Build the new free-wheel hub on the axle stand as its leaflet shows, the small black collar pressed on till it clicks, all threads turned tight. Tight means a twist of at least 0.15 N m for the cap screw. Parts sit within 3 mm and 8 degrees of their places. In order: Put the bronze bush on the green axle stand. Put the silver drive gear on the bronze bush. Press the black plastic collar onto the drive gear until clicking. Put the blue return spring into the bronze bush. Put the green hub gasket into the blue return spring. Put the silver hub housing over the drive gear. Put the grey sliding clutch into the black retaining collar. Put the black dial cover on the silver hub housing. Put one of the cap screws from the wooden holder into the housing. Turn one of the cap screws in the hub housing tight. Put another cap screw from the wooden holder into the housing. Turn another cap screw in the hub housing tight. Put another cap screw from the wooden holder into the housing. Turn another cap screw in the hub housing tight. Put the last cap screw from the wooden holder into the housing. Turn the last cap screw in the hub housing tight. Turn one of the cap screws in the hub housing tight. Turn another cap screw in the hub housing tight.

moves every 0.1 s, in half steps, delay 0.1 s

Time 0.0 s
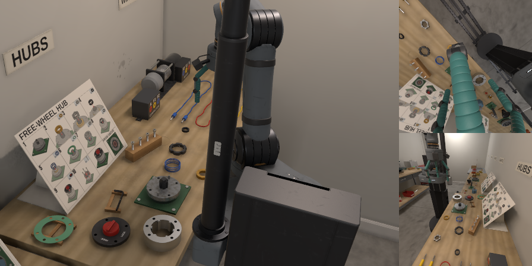C533 R527667549500600500595500468128e542583493

hold
B504500504
B513500515
B527500530
B540499544
B551498555
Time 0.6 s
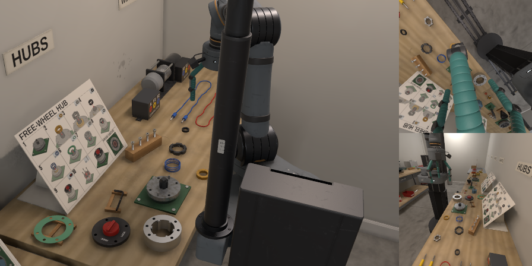C533 R522666553500600500596500473128e541583497

B558496563
B561492567
B561489569
B558487566
B552486559
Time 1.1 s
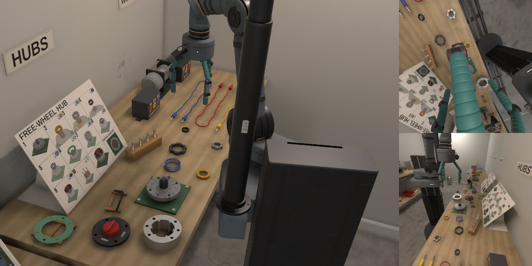C533 R507667569500600500600500497128e538583518

B543486549
B531488538
B519492524
hold
hold
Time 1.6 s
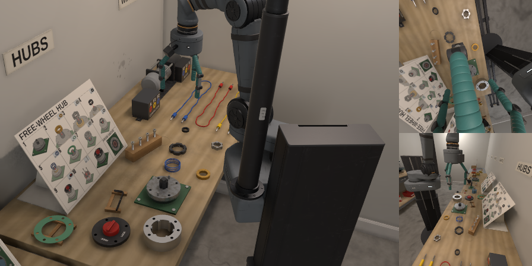C533 R499667576500600500599500512128e537583532

B500500500
R500504500
R501518503e500518500
R501534503e500536500
R499546497e500544500
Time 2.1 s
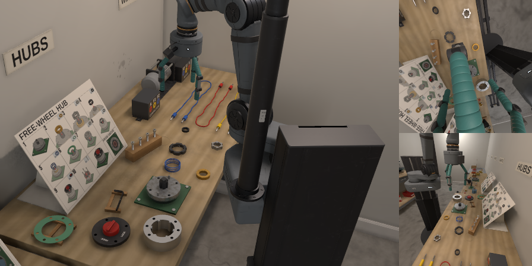C533 R499670576500600500599500512128e537584532

R499552497e497542501
R500550500e497542501
R502544501e500542500
R500540500e502542501
R500538500e500542500
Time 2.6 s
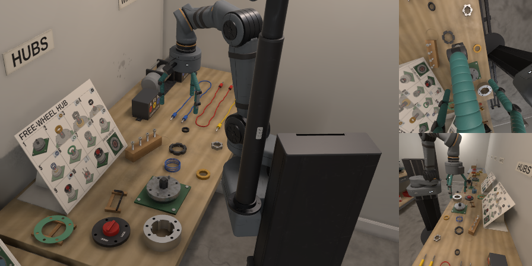C533 R499683576500600500599500512128e536595532

R500538500e500542500
R500532500e501542498
R500518500e503530499
hold
hold
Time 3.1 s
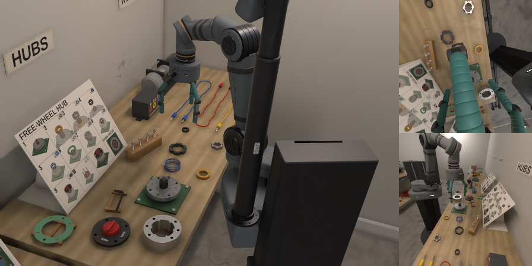C533 R499690576500600500599500512128e537606532

hold
hold
R508520495500498500460
R520540491500494500460
R530564486500490500460
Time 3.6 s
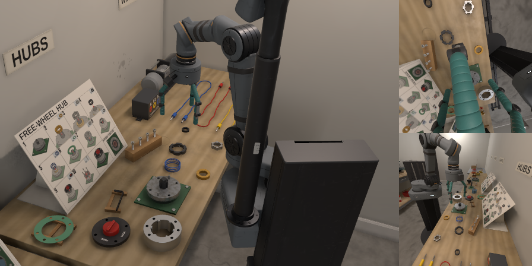C533 R500693575500600500599500513125e537606532

R539582482500488500460
R544592478500486500460
R547594477500484500461
R546596479500484500500
R546596479500486500500
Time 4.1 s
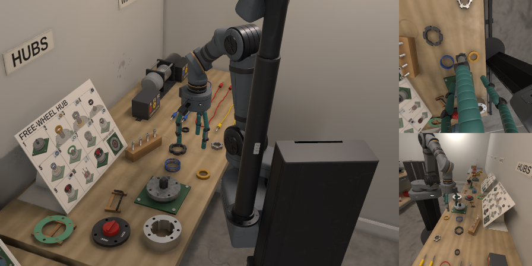C533 R511716570500600499597500526082e538606532

R542594481500486500500
R537586483502488501500e470522540
R525566490503492499500e469526530
R511546493e478522524
R503524499e487514513
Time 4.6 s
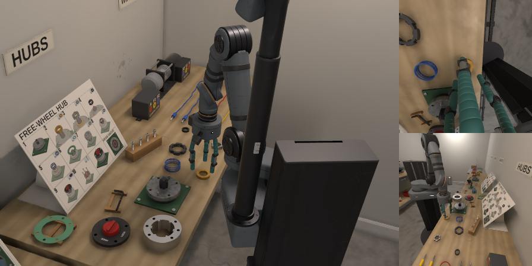C533 R520738566500600500594500535066e532610543

R502508501500500500500
hold
hold
R501512503
R504524505e491518515
